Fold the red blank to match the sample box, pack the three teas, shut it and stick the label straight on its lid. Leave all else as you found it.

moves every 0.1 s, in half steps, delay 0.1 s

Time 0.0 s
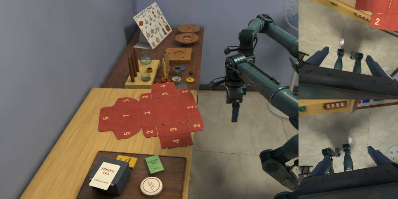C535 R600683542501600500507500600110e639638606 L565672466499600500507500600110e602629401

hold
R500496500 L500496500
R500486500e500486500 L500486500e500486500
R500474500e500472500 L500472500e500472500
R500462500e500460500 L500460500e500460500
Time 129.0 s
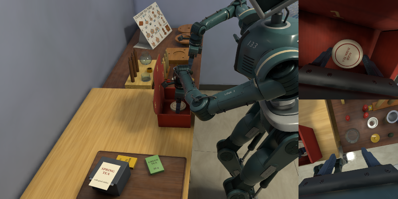C535 R541687596480598504518500598075e615624635 L517714539487599502518500598090e537661463

L498392499
L498396490500500500496
L489420456500508500500
L478448416498514499500
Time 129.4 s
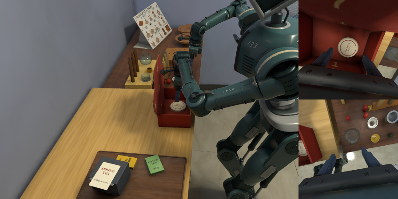C535 R541687596479598504518500598075e615623635 L517693535487599503520499598086e532654460

L471476386498518499500e481492389
L470492376500520500500e490494376
L469500373500522500500
L469500373498522499500
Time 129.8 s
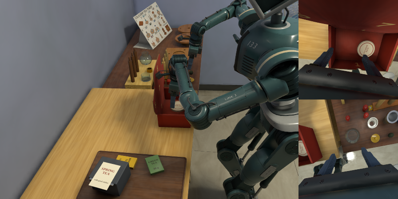C535 R541687596480598504518500598075e615624635 L510690510487599505534499594086e530653435

L468502371498522499500
L469500373500522500500
L467500373500522500500
L466500374497526501500
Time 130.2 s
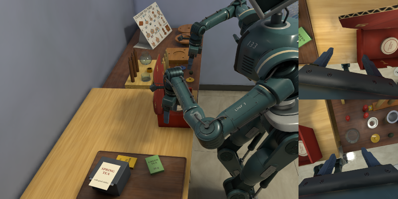C535 R541687596479598504518500598075e615624635 L503690483488599507549499587086e537651410

L461500376497534501500
L454498379498546499500
L448496392500558500500
L445496406499566502500
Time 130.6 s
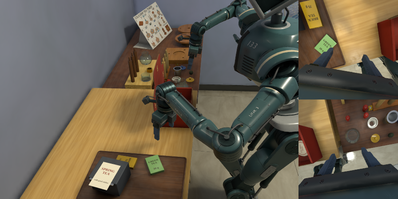C535 R541687596479598504518500598075e615624635 L495689460491599509570500571086e544647397

L444506417499570502500e512476477
L449522429499566502500
L466556453499544502500
L485582481500520500500
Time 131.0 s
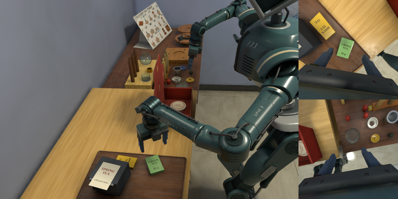C535 R541687596479598504518500598075e615624635 L483694443495599513595501530086e547644391

L496562498
L500522500497502501500
hold
L502500501
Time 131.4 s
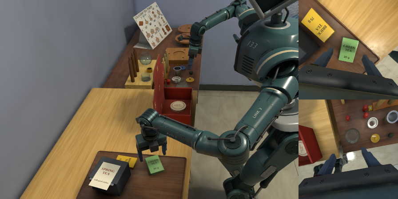C535 R541687596480598504518500598075e615624635 L483702442496599512596501527086e547646392

hold
hold
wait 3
L501522498500500500497
L502544496500502500500
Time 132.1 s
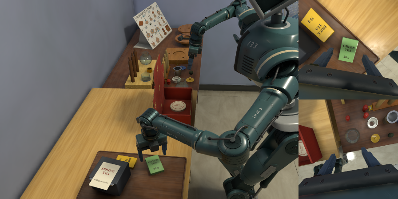C535 R541687596480598504518500598075e615624635 L483704442496599512596501527084e548647392

L502556496
L498550499
L500540500
L500526500
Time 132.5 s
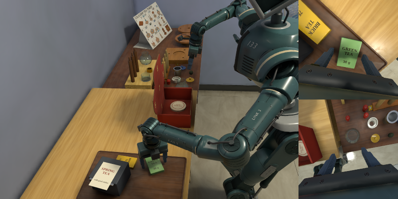C535 R541687596480598504518500598075e615624635 L483714442496599512597501526083e548651394

hold
L500506500
L500506500500500500482
hold
hold
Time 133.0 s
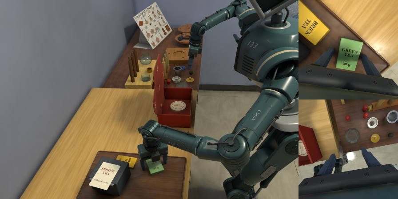C535 R541687596479598504518500598075e615624635 L483715442496599512597501526078e548651394

hold
hold
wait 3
L498502499
L498498499500500500497
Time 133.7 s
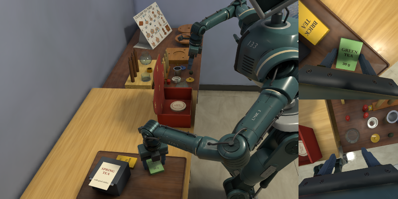C535 R541687596479598504518500598075e615624635 L483715442496599512597501526065e548651394

hold
L500498500502500501497
hold
L500500500500500500497
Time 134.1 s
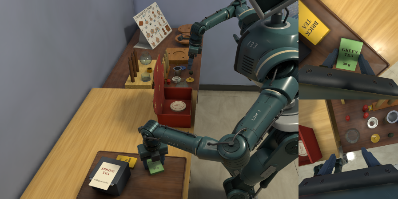C535 R541687596480598504518500598075e615624635 L483715442496599513597501526059e549651394

hold
L500500500500500500497
hold
L500500500500500500497
